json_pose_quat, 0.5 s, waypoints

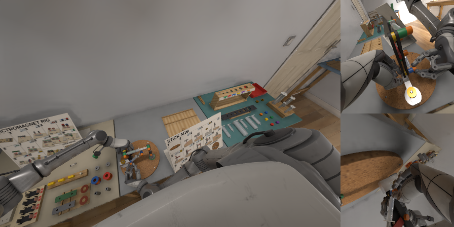R 392 120 74, 100 -6 0, 5 86 -50, 6, tips 16 38 134, 26 60 136, 7 61 135, -11 46 61. L 465 129 93, -31 1 -95, 5 100 0, 11, tips 16 -37 134, 24 -64 136, 7 -64 135, -11 -65 131. Base. Head -24 52. Camera 123 -29 856, 56 -25 -79, -41 -91 0
{"right": {"position": [0.392, 0.120, 0.074], "rotation": [0.677, -0.161, 0.688, -0.204], "gripper": 0.006, "thumb": [0.016, 0.038, 0.134], "index": [0.026, 0.060, 0.136], "middle": [0.007, 0.061, 0.135], "ring": [-0.011, 0.046, 0.061]}, "left": {"position": [0.465, 0.129, 0.093], "rotation": [0.157, -0.027, -0.987, -0.003], "gripper": 0.011, "thumb": [0.016, -0.037, 0.134], "index": [0.024, -0.064, 0.136], "middle": [0.007, -0.064, 0.135], "ring": [-0.011, -0.065, 0.131]}, "base": [0.000, 0.000, 0.000], "head": [-0.420, 0.908]}

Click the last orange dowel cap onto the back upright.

{"right": {"position": [0.393, 0.120, 0.074], "rotation": [0.677, -0.162, 0.689, -0.204], "gripper": 0.000, "thumb": [0.018, 0.047, 0.132], "index": [0.025, 0.055, 0.134], "middle": [0.007, 0.056, 0.133], "ring": [-0.011, 0.045, 0.061]}, "left": {"thumb": [0.017, -0.037, 0.134], "index": [0.025, -0.065, 0.136]}}
